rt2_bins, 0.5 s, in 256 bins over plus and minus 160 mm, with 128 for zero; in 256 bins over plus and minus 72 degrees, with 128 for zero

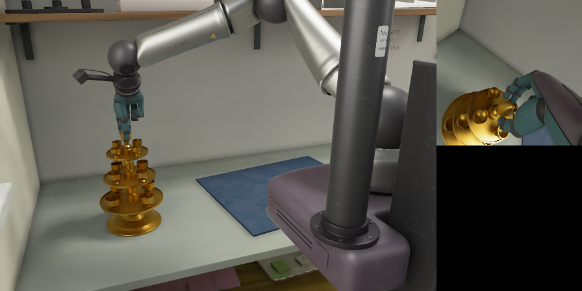R 560 378 269, -1 -1 -100, 100 -6 -1, 31, tips 14 23 125, 24 69 126, 6 70 125, -10 41 63, -21 39 57. Base. Camera -417 456 569, 89 -31 -34, -33 -94 -1

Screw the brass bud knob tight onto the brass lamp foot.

0 128 128 128 128 128 201 233 128 133 128 128 123 128 128 124 129 128 128 130 128 128 129 128 128 128
